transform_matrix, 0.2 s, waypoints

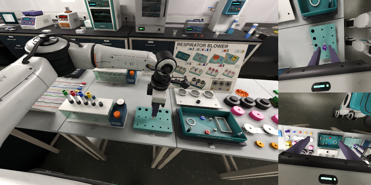R 320 -380 367, 0 0 -100, 0 100 0, 128. L 437 -19 104, 0 1 -100, -100 -2 0, 35. Base. Head 9 46. Camera 150 13 516, 69 11 -71, 16 -99 0
right matrix: -1.000 0.000 0.000 0.320 0.000 1.000 0.001 -0.380 0.000 0.001 -1.000 0.367; gripper: 0.128
left matrix: 0.021 -1.000 -0.002 0.437 -1.000 -0.021 0.008 -0.019 -0.008 0.001 -1.000 0.104; gripper: 0.035
base: 0.000 0.000 0.000
head: 0.158 0.796

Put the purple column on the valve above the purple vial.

left matrix: 0.021 -1.000 0.000 0.437 -1.000 -0.021 0.008 -0.020 -0.008 0.000 -1.000 0.088; gripper: 0.017
head: 0.159 0.796
